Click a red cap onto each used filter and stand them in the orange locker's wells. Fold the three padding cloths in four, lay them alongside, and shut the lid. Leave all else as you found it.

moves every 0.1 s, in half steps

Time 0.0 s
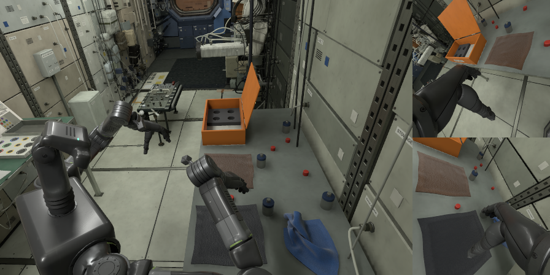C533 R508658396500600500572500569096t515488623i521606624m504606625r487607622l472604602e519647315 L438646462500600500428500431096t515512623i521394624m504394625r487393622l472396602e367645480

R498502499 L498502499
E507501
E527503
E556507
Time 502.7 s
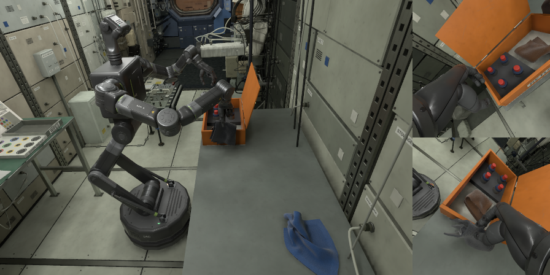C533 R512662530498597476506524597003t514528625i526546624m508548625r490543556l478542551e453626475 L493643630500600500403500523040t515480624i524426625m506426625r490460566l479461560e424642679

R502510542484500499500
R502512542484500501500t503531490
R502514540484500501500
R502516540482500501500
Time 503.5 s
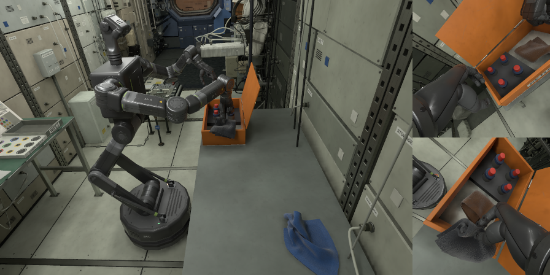C533 R513667546497589454505546589003t514529626i525546624m508547625r490543556l478542551e459622496 L493643630500600500403500523040t515480624i524426625m506426625r490460566l479461560e424642679

R500522538486500499500
R500522536486500499500
R500522536488500501500e503480558
R500522536488500501500e502474560
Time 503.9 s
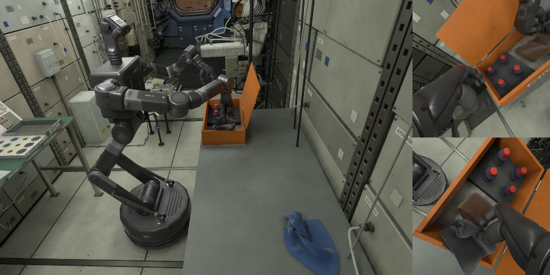C533 R514671553496584446505554584003t514529626i525545624m508547625r490543556l478542551e460620507 L493643630500600500403500523040t515480624i524426625m506426625r490460566l479461560e424642679

R500520536490500501500e500474562
R500520536492500498500e498480562
R500518536494500498500
R500518536496500498500
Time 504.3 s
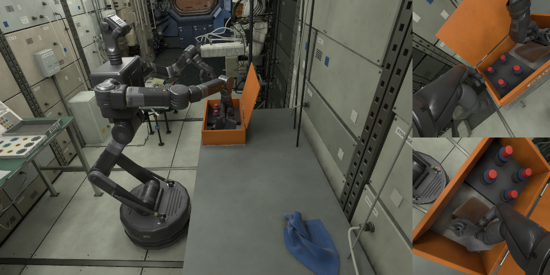C533 R514675560496580441506560580003t514529626i525545624m508547625r490543556l478542551e460617519 L493643630500600500403500523040t515480624i524426625m506426625r490460566l479461560e424642679

R500516534496498500500
R500514532
R500512526498500500500
R499508518
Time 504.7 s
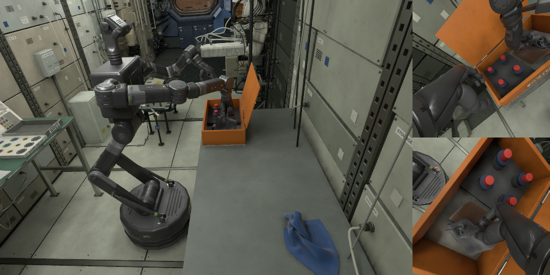C533 R515677567496579439505561579003t514529626i525545624m508547625r490543556l478542551e456616533 L493643630500600500403500523040t515480624i524426625m506426625r490460566l479461560e424642679

hold
hold
hold
hold
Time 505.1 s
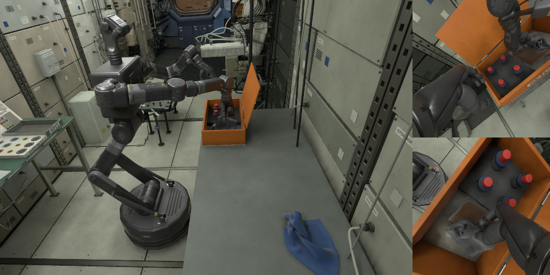C533 R515678568496579439505561579003t514529626i525545624m508547625r490543556l478542551e454615538 L493643630500600500403500523040t515480624i524426625m506426625r490460566l479461560e424642679

R496502498
hold
hold
hold
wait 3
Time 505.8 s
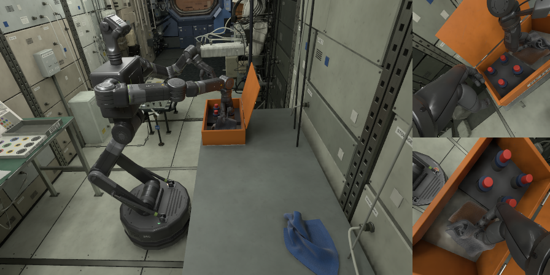C533 R515678568496579439505561579003t514529626i525545624m508547625r490543556l478542551e454616537 L493643630500600500403500523040t515480624i524426625m506426625r490460566l479461560e424642679

R496500496
hold
hold
hold
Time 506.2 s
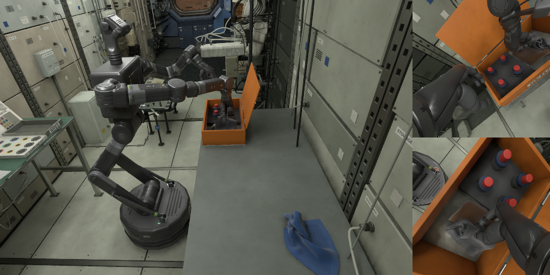C533 R515678568496579439505561579003t514529626i525545624m508547625r490543556l478542551e455616536 L493643630500600500403500523040t515480624i524426625m506426625r490460566l479461560e424642679

R496504500
R496506500504500500500
R496510500508498498500
R496512498510500497500
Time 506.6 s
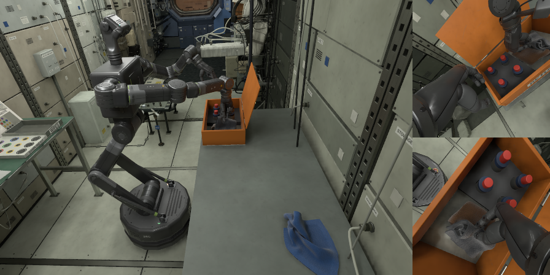C533 R515679568496580441505559580003t514529626i525545624m508547625r490543556l478542551e456617533 L493643630500600500403500523040t515480624i524426625m506426625r490460566l479461560e424642679

R496512500510500499500
R496508500508500500500
R496506500
R496504498502500500500
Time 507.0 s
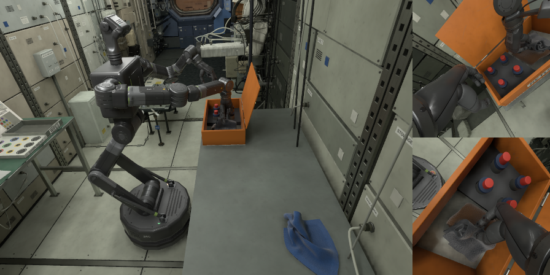C533 R515681569497583445505555583003t514529626i525545624m508547625r490543556l478542551e457619528 L493643630500600500403500523040t515480624i524426625m506426625r490460566l479461560e424642679

hold
hold
Ri495492496m497489494
Rt503522492i497499499m498497497r499499502l500499501
Rt502506497i500512502m500512500r500498505l501497503
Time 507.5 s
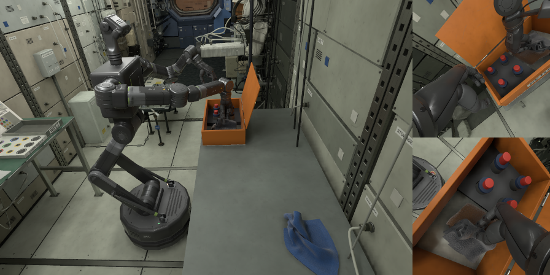C533 R514681569497584445505555583004t514530625i524548625m507549625r490543557l478541552e457619528 L493643630500600500403500523040t515480624i524426625m506426625r490460566l479461560e424642679

Rt501494499i500523502m500523501r500496507l501498507
Rt501490499i500521500m499522500r500498507
Rt500488500i499519498m499516499l500500504
R498500498t500495500i499508499m499505500r500501503l500500502
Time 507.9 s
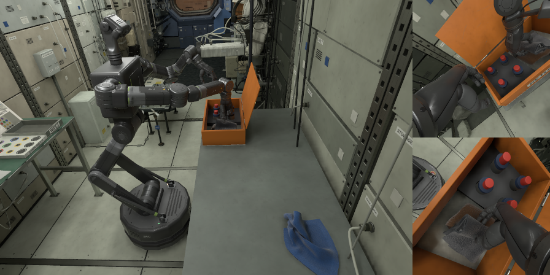C533 R514681569497584445505555583037t515521624i524572625m506573625r490540564l479539558e457619528 L493643630500600500403500523040t515480624i524426625m506426625r490460566l479461560e424642679

Rt500499500i499502500r500500502
hold
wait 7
R498494500504500500500
R498484504506500500500
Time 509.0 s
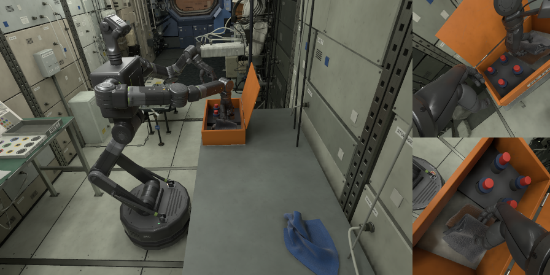C533 R514681569497584446505554584036t515521624i523572625m506572625r490540566l479539559e457619528 L493643630500600500403500523040t515480624i524426625m506426625r490460566l479461560e424642679

R500472506510500499500
R498464508512500499500
R498456504516502499500e512476459
R496450500520504499500e515472445
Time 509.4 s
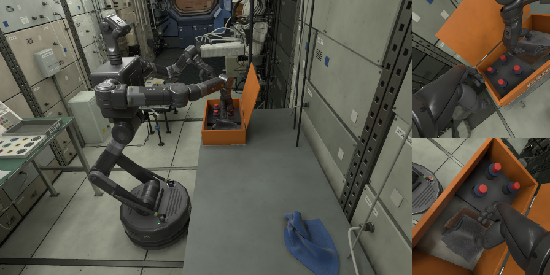C533 R515674571497588453506548588036t515521624i523572625m506572625r490540566l479539559e459617523 L493643630500600500403500523040t515480624i524426625m506426625r490460566l479461560e424642679

R495448490522504499500e516470433
R493450484522506499500e512474429
R493454476520510497500e507480423
R490456473520514497500e503488424
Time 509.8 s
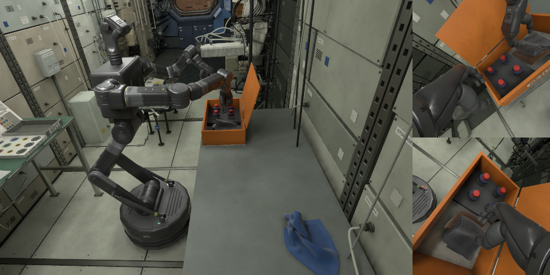C533 R514664569497594466510535593036t515521624i523572625m506572625r490540566l479539559e462612508 L493643630500600500403500523040t515480624i524426625m506426625r490460566l479461560e424642679

R490460471520516499500e498494426
R490466473518516499500
R493476476514514499500
R495484482510510499500
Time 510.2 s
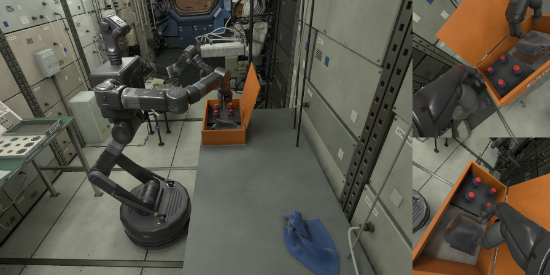C533 R512657565495597478521523595036t515521624i523572625m506572625r490540566l479539559e461611495 L493643630500600500403500523040t515480624i524426625m506426625r490460566l479461560e424642679

R495492488506506500500
hold
R498500498
hold
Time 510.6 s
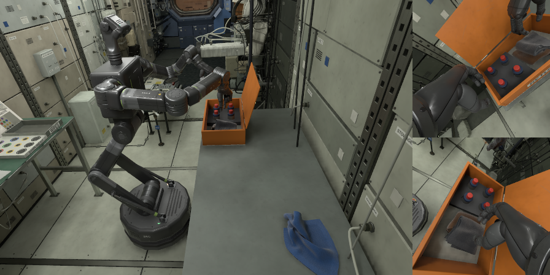C533 R512656563495598480523520595036t515521624i523572625m506572625r490540566l479539559e460612492 L493643630500600500403500523040t515480624i524426625m506426625r490460566l479461560e424642679

hold
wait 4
R500502500
hold
hold
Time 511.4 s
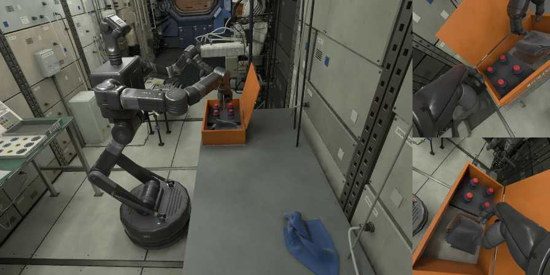C533 R513656564495598480523521595036t515521624i523572625m506572625r490540566l479539559e461612492 L493643630500600500403500523040t515480624i524426625m506426625r490460566l479461560e424642679

hold
R497502490500506498500t500497500i500503500m500503500 L501502490t500504500i500497500m500496500
R495502480502512498500t500493500i500507500m500507500 L505504484t500505500i500495500m500495500
R496500466502520496500 L511504475
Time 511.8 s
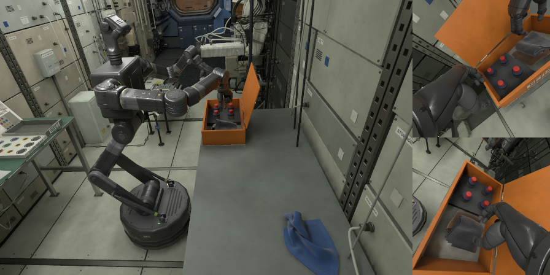C533 R512656562495598481528520594045t515517624i523577625m506577626r490540566l479539559e460612490 L494644628500600500403500523047t515484624i524422625m506422625r490460566l479461560e425642678

R495500456504526496500 L514506467
R495500450504532496500 L518508461
R493502446506534496500 L520508459
R495502444506536496500 L521508457
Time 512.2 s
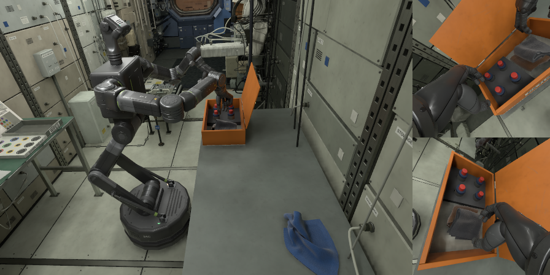C533 R512656552494599485548516586050t515514624i523579625m506579625r490540566l479539559e457613479 L498645621500600500403500523049t515485624i524421625m506421625r490460566l479461560e431644673

R495502442504536496500e476494441 L519510457
R495500444504536496500e477490445 L519510457
R495500444504536494500 L521508457
R493500444506536494500 L521508457
